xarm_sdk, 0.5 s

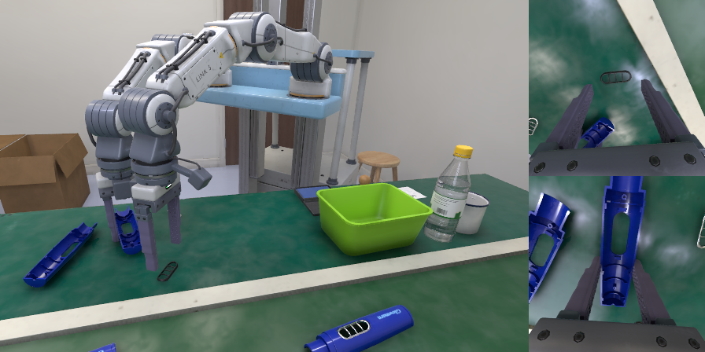R 844 31 17, 0 0 -100, -87 50 0, 41. L 878 179 53, 0 0 -100, 96 28 0, 68. Camera 1181 545 389, -80 -45 -39, -50 86 4
right.set_servo_cartesian([844.3, 31.0, 16.9, -179.8, -0.1, -120.0])
right.set_gripper_position(439)
left.set_servo_cartesian([878.2, 178.8, 53.1, 180.0, -0.1, 106.2])
left.set_gripper_position(717)

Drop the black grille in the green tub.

right.set_servo_cartesian([844.2, 30.0, 22.6, -179.9, -0.1, -120.0])
right.set_gripper_position(662)
left.set_servo_cartesian([878.0, 178.9, 48.8, 180.0, 0.0, 106.3])
